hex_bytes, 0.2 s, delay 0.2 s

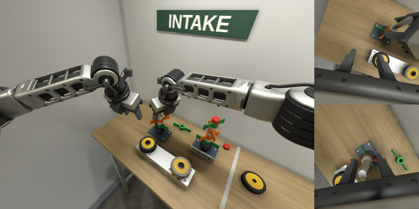R 14 373 410, -18 94 28, 85 0 53, 46. L -93 318 357, 16 94 31, 88 0 -47, 50. Base. Camera 1340, 0 61 80, 100 0 0

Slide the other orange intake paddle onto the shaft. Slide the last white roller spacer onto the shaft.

6E97EB78A7C38008B49588008008008008008008C5800800800
